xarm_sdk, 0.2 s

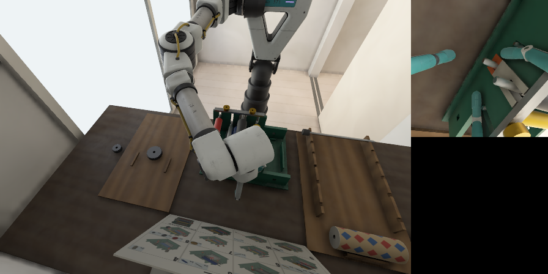R 610 -48 62, -29 0 -96, -96 0 29, 75, tips 0 -45 199, 39 18 199, -39 17 199. Base. Camera 919 -71 644, -61 -17 -77, -22 97 -4
arm.set_servo_cartesian([609.7, -47.8, 61.6, 163.3, -0.1, -89.9])
arm.set_gripper_position(364)
arm.move_thumb(0.0, -45.5, 199.3)
arm.move_index(39.3, 17.6, 199.0)
arm.move_middle(-39.3, 17.2, 198.9)
base.move(0.0, 0.0, 0.0)

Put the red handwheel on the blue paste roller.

arm.set_servo_cartesian([586.7, -47.4, 59.7, 163.1, -0.2, -89.7])
arm.set_gripper_position(380)
arm.move_thumb(0.0, -45.7, 199.3)
arm.move_index(38.9, 23.1, 199.5)
arm.move_middle(-39.7, 22.6, 199.1)
base.move(-0.1, 0.1, 0.0)
